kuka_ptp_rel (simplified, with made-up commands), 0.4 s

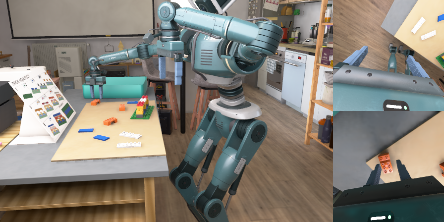R joints 71 63 -78 45 -92 80 -69, 473 -610 56, 0 1 -100, -77 64 1, 44. L joints 113 61 -91 110 -72 104 -128, 402 273 302, 1 -1 -100, 0 -100 1, 110. Torso joints 388. Base. Camera 826 1175 487, -40 -87 -29, -91 42 -2

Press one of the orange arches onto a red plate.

R: PTP_REL {A1 0.11, A2 -1.36, A3 -0.02, A4 -2.02, A5 -0.05, A6 -0.04, A7 -0.88}
L: PTP_REL {A1 -0.03, A2 -0.02, A3 -0.02, A4 -0.07, A5 -0.02, A6 -0.01, A7 -0.06}
